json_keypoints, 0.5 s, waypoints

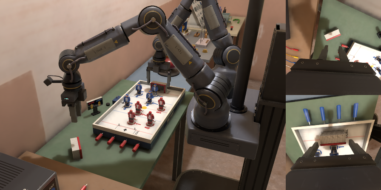R 393 -149 93, 0 0 -100, -100 3 0, 103. L 527 409 176, 0 0 -100, 22 -97 1, 34. Base. Camera -46 1136 746, 34 -81 -47, -92 -38 0
{"right": {"points": [393.2, -149.8, 213.2, 454.8, -150.9, 93.2, 331.5, -147.8, 93.3]}, "left": {"points": [526.5, 409.8, 296.2, 532.9, 382.7, 176.3, 520.7, 435.7, 176.1]}, "base": [0.0, 0.0, 0.000]}

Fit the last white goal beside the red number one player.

{"right": {"points": [345.2, -209.6, 300.3, 406.6, -210.8, 180.2, 283.3, -207.6, 180.4]}, "left": {"points": [532.5, 409.8, 207.3, 572.2, 360.2, 87.2, 492.9, 460.3, 87.5]}}
